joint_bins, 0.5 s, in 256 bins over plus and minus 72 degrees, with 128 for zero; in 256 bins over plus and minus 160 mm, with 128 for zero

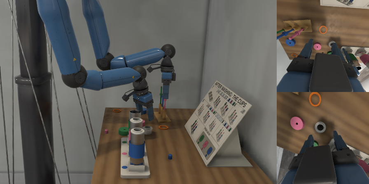R joints -49 8 84 1 -77 -1, 384 134 106, 16 20 -97, 76 -65 -1, 68. L joints 5 6 102 0 -108 0, 467 252 187, 0 0 -100, 10 -100 0, 64. Torso joints 818. Base. Camera 558 -1164 586, -16 95 -27, 98 17 3

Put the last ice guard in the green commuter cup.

125 133 109 129 145 125 184 128 128 128 128 128 128 175 128 128 128 128
